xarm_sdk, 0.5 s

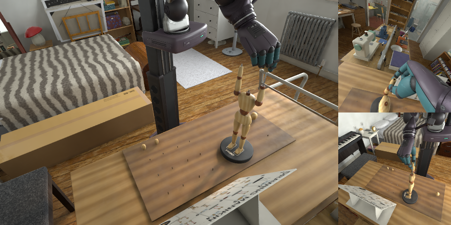R 608 -231 435, 17 29 -94, 86 -50 0, 4, tips 15 32 124, 16 58 125, 7 45 63, -10 43 56, -22 42 51. Base. Camera 763 -793 721, -55 53 -64, 74 67 -8
arm.set_servo_cartesian([607.8, -231.1, 435.0, 179.7, -19.9, 60.0])
arm.set_gripper_position(35)
arm.move_thumb(15.2, 32.4, 124.0)
arm.move_index(16.0, 58.0, 125.5)
arm.move_middle(6.5, 44.8, 62.7)
arm.move_ring(-10.4, 43.2, 55.7)
arm.move_little(-22.1, 42.0, 51.1)
base.move(0.0, 0.0, 0.0)

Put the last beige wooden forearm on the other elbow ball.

arm.set_servo_cartesian([608.5, -231.3, 425.0, 179.4, -19.2, 60.1])
arm.set_gripper_position(0)
arm.move_thumb(16.6, 43.5, 120.9)
arm.move_index(17.8, 47.0, 121.6)
arm.move_middle(6.5, 44.7, 62.5)
arm.move_ring(-10.6, 43.5, 55.5)
arm.move_little(-21.7, 41.9, 51.1)
